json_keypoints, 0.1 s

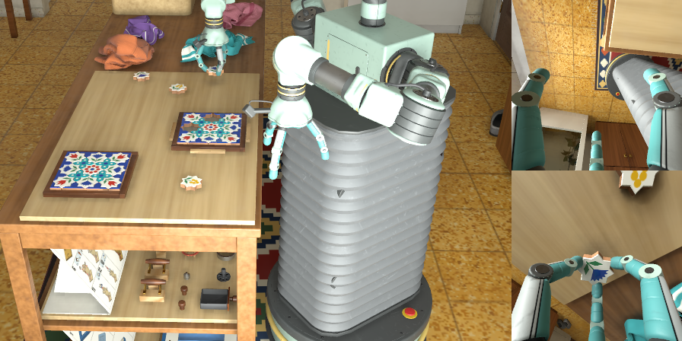R 133 -615 63, 1 0 -100, -16 -99 0, 45, tips 0 -31 147, 26 16 146, -26 16 146. L 424 190 224, 0 0 -100, 0 -100 0, 142, tips 0 82 147, 71 -41 147, -71 -41 147. Base. Camera 1222 1219 1018, -48 -69 -54, -83 56 1
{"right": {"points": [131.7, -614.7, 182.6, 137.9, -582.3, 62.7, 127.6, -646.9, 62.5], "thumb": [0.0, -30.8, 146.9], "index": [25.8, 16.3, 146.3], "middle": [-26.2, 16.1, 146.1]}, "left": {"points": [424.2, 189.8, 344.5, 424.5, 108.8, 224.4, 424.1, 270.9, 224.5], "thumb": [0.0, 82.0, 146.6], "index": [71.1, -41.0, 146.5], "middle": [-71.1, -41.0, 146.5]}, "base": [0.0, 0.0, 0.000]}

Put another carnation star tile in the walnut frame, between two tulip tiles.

{"right": {"points": [171.1, -557.1, 191.8, 176.3, -532.1, 71.9, 167.7, -581.8, 71.8], "thumb": [0.0, -24.2, 145.1], "index": [18.9, 11.2, 143.8], "middle": [-20.4, 12.1, 144.5]}, "left": {"points": [424.3, 189.6, 344.6, 424.5, 108.6, 224.6, 424.2, 270.7, 224.7]}, "base": [0.1, 0.1, 0.000]}
